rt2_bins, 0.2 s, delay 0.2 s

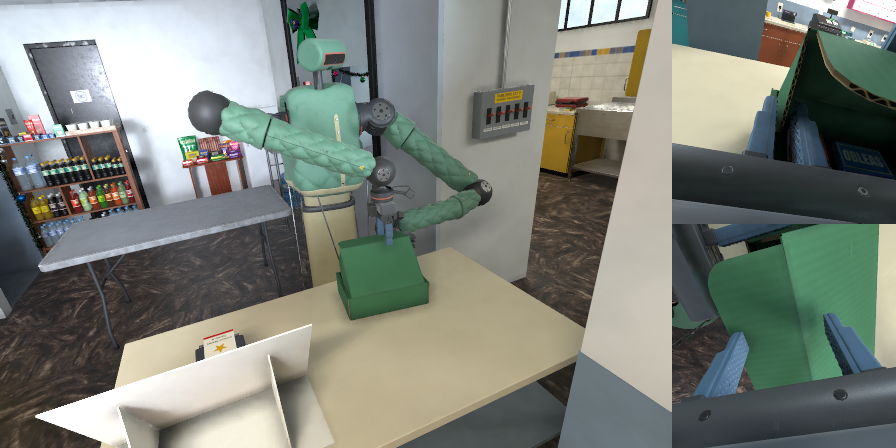R 668 92 186, 2 1 -100, 100 5 2, 72. L 682 167 110, 100 7 -7, 7 -100 2, 15. Base. Camera 1653 -169 676, -91 10 -39, 15 98 -10

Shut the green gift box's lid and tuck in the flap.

0 128 128 128 128 128 128 88 117 128 130 128 128 128 203 128 128 128
